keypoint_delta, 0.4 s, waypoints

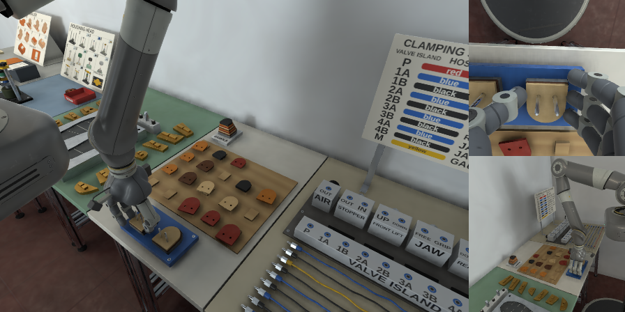R -252 605 515, 0 100 3, -79 -2 61, 51, tips 0 -38 176, 30 35 178, 0 36 178, -30 35 178. Base. Camera 1451, 0 60 80, 100 -1 0

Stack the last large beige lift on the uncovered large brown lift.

R500500500503500497496500502t500498500i500502500m500502500r500502500
